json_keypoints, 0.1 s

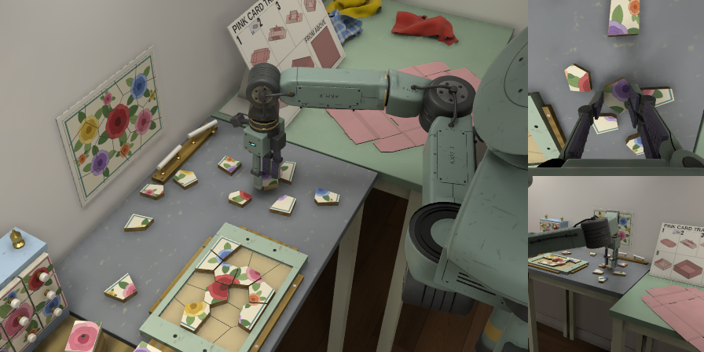R 671 -218 43, 0 0 -100, -13 -99 0, 39. Base. Camera 176 680 976, 36 -65 -67, -88 -48 -1
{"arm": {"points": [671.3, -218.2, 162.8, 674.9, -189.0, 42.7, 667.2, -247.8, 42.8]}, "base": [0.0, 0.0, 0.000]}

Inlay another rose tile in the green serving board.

{"arm": {"points": [669.2, -212.5, 180.7, 668.6, -185.9, 60.7, 669.6, -239.5, 60.8]}, "base": [-0.1, 0.0, 0.000]}
